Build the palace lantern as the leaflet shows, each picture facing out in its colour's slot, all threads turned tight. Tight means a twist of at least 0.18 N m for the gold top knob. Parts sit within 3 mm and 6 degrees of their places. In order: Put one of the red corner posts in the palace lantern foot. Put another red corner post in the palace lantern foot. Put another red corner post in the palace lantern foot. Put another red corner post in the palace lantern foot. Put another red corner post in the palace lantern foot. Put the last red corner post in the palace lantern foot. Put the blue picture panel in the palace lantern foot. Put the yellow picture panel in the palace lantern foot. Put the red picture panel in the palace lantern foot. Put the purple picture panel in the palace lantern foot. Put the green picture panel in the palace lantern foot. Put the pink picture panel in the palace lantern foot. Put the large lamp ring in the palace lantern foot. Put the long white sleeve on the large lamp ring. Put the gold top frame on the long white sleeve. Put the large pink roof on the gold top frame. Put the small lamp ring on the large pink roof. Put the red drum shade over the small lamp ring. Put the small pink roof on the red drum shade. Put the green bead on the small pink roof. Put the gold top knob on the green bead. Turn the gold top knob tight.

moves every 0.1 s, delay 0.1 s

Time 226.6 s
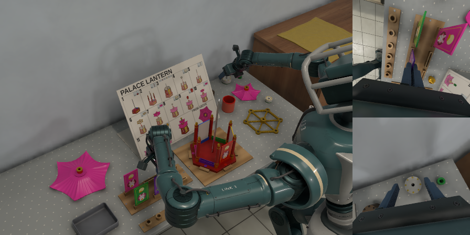C543 R568787633471581552587500549066e645724567 L493774460500600500442500582003e509709387

hold
L499493500
L500485501
L504475504500504500500
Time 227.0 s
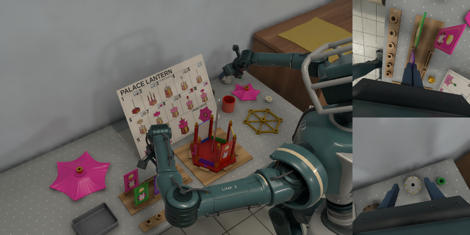C543 R567787633471581552587500549066e645724567 L493772460500600500442500581002e509708387

L510468508500510500500
L525470515500520500500
L540476523500528500500
L548487528500534500500e494490525
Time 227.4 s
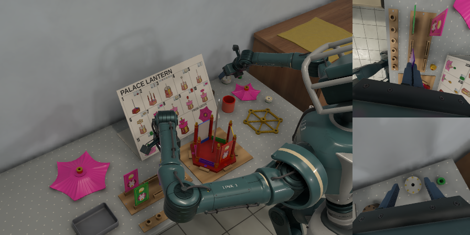C543 R568787633471581552587500549066e645724567 L500761465500600500460500591002e509705389

L550496530500538500500e494490530
L552503532500539500500e494492536
L551505533500537499500e495496541
L546504535501531499500e498496547
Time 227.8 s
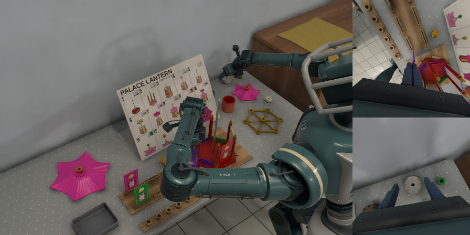C543 R568787633471581552587500549066e645724567 L521759478500600500513500599002e506702402

L539505536501524500500e500497546
L527505532501514500500
L516506526
L507507515
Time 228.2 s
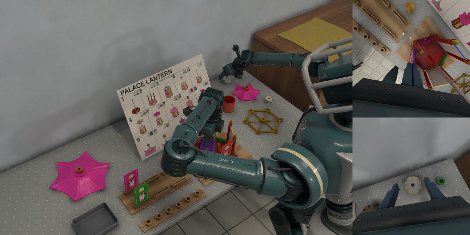C543 R568787633471581552587500549066e645724567 L536761492500600500542500591002e506700421

L502508506500500500500
L500508501
L500506500
hold
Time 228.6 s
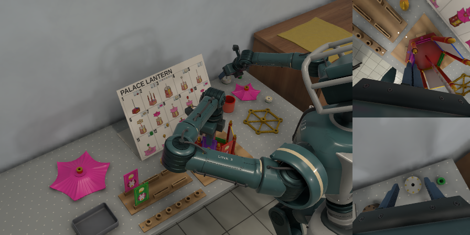C543 R568787633471581552587500549066e645724567 L537764494500600500542500591002e507702425

hold
hold
L499504500500499500500
L498508500
L498511500500499500500
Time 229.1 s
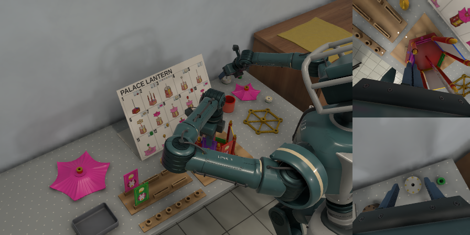C543 R568787633471581552587500549066e645724567 L537766494500600500541500591002e506702425

L499511500
L500511500
L500510500
L500506500
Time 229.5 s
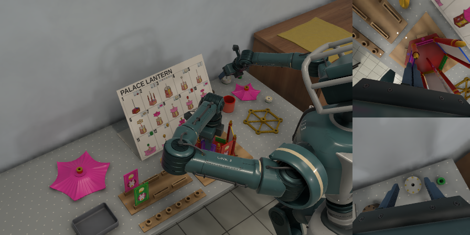C543 R568787633471581552587500549066e645724567 L537770494500600501540499591002e506705426

hold
hold
L500501500500500500518
hold
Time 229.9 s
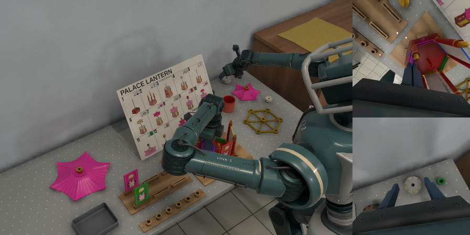C543 R568787633471581552587500549066e645724567 L537771494500600500541499591002e506705426

hold
hold
hold
hold
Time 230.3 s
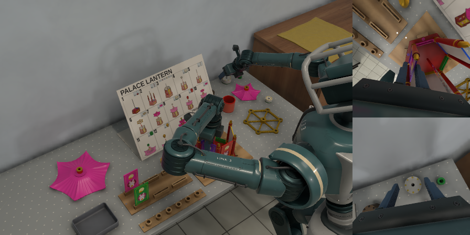C543 R568787633471581552587500549066e645724567 L537771494500600500541499591020e506706426

L500494500
L500486500
L500477499500500500503e501487497
L497472498e501484494
L487473491500498500500
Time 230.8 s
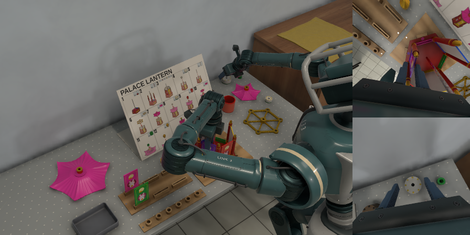C543 R568787633471581552587500549066e645724567 L537766494500600501540499591020e506703425

L475477482500496501500
L463485471500489503500
L455492465501482504500
L450497462501475505500e502502453
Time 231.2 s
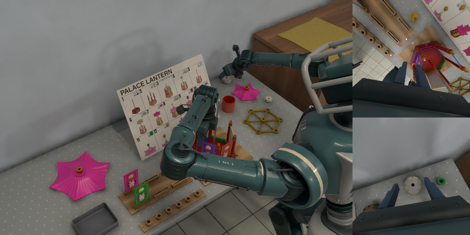C543 R567787633471581551587500549066e645724567 L527757487498600501533500594023e506700415

L448500461501472506500e505502456
L448503461500469508500
L449505461499468508500
L449504461498469508500
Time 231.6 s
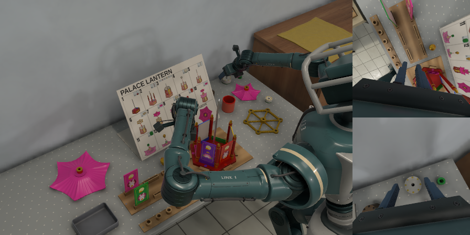C543 R568787633471581551587500549066e645724567 L505756471490599500495499600023e507701396

L450505460497471507500
L454505463497475506500
L459507467497479505500
L470510475498486503500e503501492
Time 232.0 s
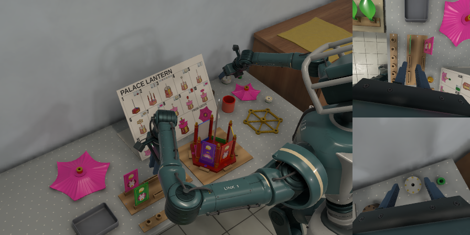C543 R568787633471581552587500549066e645724567 L485758455482598491454500589023e510705386

L481513484499492502500
L491512493500496501500
L497511498
L499508500
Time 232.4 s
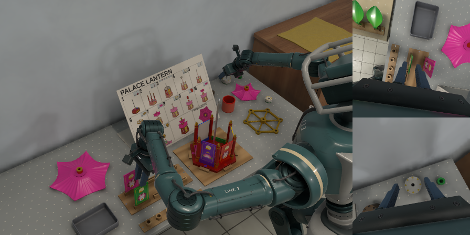C543 R568787633471581552587500549066e645724567 L475763447481597486441500581023e511706383

L500505501
hold
hold
L500500500
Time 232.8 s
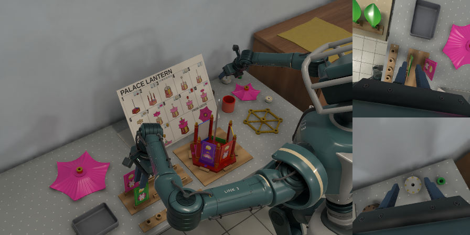C543 R568787633471581552587500549066e645724567 L475765447481597486441500581023e510706384

hold
L500501500
L500508500
L499515499499501501500
L499519499
L500517500
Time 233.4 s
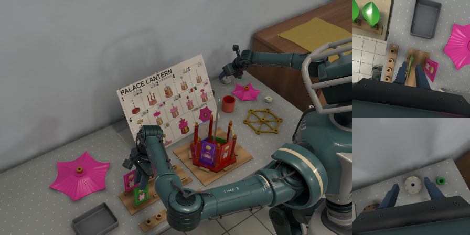C543 R568787633471581552587500549066e645724567 L475769447480597486442500581023e510707384

L500511500
L500504500
hold
L500500500500500500477
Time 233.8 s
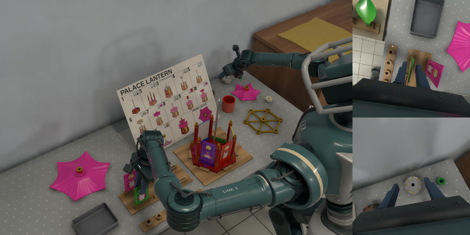C543 R568787633471581552587500549066e645724567 L475773447480597486442500581023e510708384

hold
hold
hold
hold
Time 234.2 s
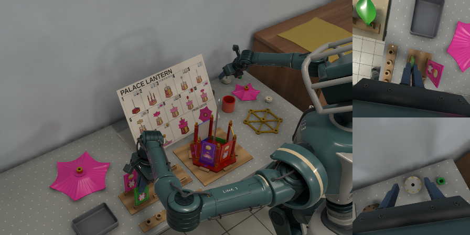C543 R568787633471581552587500549066e645724567 L475773447480597486442500581003e510708384

hold
hold
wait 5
L501492499
L501484500
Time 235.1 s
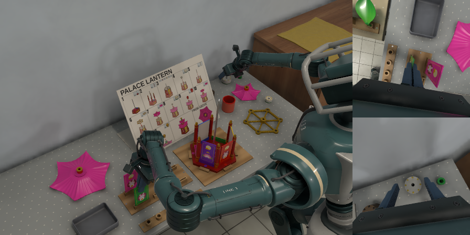C543 R568787633471581552587500549066e645724567 L475773447479597486442500581002e510708384

L504477506500497499500
L508475514500494499500
L514477530500489500500
L521483545500483500500e489486544
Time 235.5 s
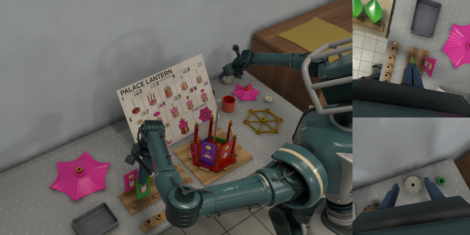C543 R567787633471581552587500549066e645724567 L477764451481597485437500578002e510706386

L525489556500478500500e489487557
L526493560500474500500e493489563
L527497561500471500500
L527498562500469501500
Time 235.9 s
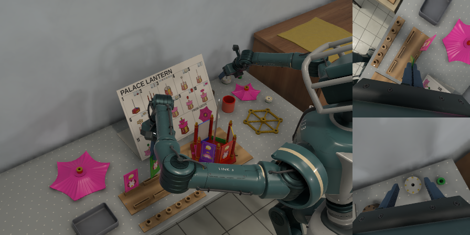C543 R568787633471581552587500549066e645724567 L488760474487597479415500553002e506701408

L528498563501467501500
L529499563501465500500e515501565
L530500561501464500500e520503563
L532501561501464500500e525506561
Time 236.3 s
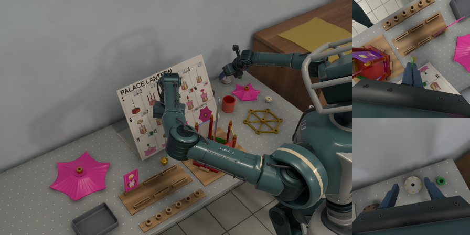C543 R568787633471581552587500549066e645724567 L500759500498597475400500507002e509701436

L536501559501464501500e530505558
L540500555500464501500
L546499550501465501500
L551499545501467500500
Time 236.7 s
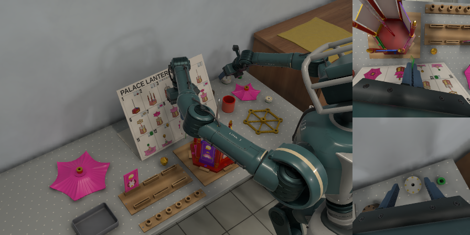C543 R568787633471581552587500549066e645724567 L516759524510597477410499456002e522704460

L557500536501469500500
L561500526500471500500e514498512
L561501513500474500500
L555501501501478500500
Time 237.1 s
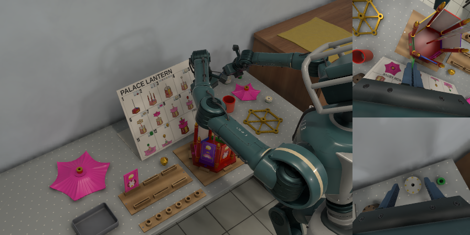C543 R568787633471581552587500549066e645724567 L541759538518597484438499422002e532705471

L538503485501483500500
L520503472500488499500
L502504468500492499500e474497471
L492505470e478496473
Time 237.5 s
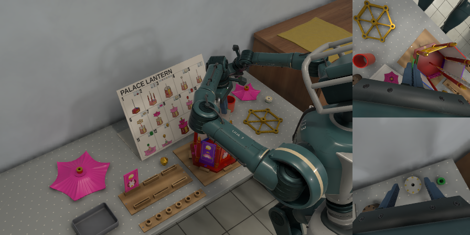C543 R568787633471581551587500549066e645724567 L555760531522597489457500410002e526704465

L491507480
L495509490
L498509497
L499506499
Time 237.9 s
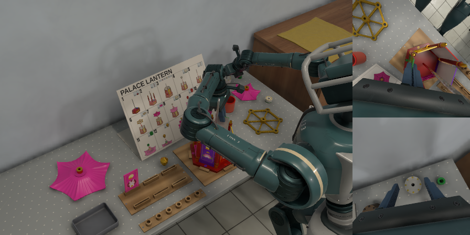C543 R568787633471581552587500549066e645724567 L552764524522597490458500409002e520704457

L500503500
hold
L500500500500499500500
hold
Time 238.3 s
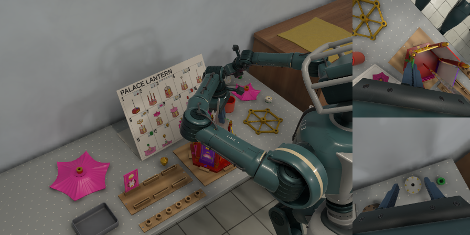C543 R568787633471581552587500549066e645724567 L552765524522597490458500409002e519705457

hold
L500503501
L499507502500499500500
L499510501
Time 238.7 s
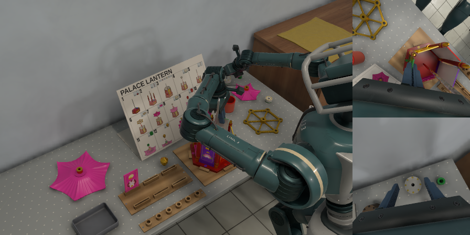C543 R568787633471581552587500549066e645724567 L552766524522597490459500409002e519705457

L500510500
L500510500
L500509500
L500506500
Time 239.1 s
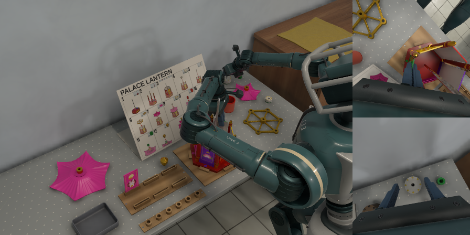C543 R568787633471581552587500549066e645724567 L552770524522597490460500408002e519707458

hold
hold
L500500500500500500518
hold
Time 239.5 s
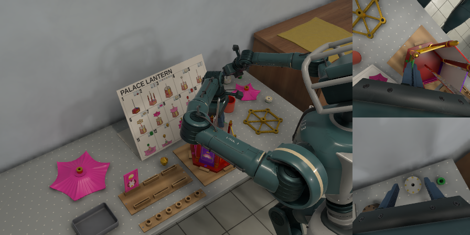C543 R568787633471581552587500549066e645724567 L552771524522597490460500408002e519708458

hold
hold
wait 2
L500493500
L500485500
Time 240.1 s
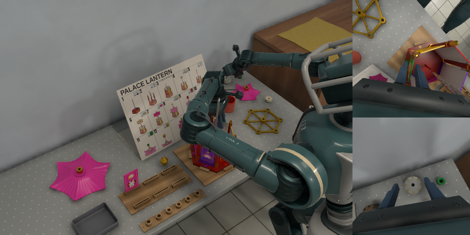C543 R568787633471581552587500549066e645724567 L552771524522597490460500408020e519708458

L499475501500499500503
L495471503500498500500
L481473507501496501500
L466480508501493502500e500488498
